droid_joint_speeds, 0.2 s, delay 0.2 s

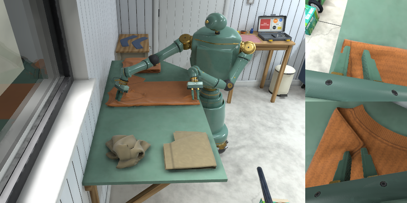R joints 70 43 -26 39 63 -83 36, 652 -610 21, 36 -22 -91, -52 -85 0, 20. L joints 46 -13 -66 94 40 -151 137, 485 -63 37, 68 25 -69, 34 -94 0, 25. Torso joints 234. Base. Camera 2067 134 1039, -79 -26 -55, -32 95 0

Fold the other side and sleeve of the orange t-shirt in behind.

[-0.11, 0.12, 0.07, 0.38, 0.12, -0.30, 0.24, 0.81, -0.02, 0.00, -0.03, -0.01, -0.02, 0.02, 0.02, 0.78, 0.000, 0.000, 0.000, 0.00]
